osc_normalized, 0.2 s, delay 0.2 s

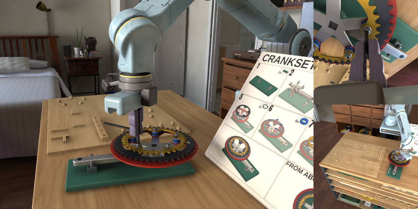R 673 207 943, -1 1 -100, 77 64 1, 4. Base. Camera 822 714 1156, -34 -89 -29, -93 35 1

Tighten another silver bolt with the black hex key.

[-0.011, 0.004, 0.000, 0.005, 0.000, -0.606, 1.00, 0.000, 0.000, 0.000]
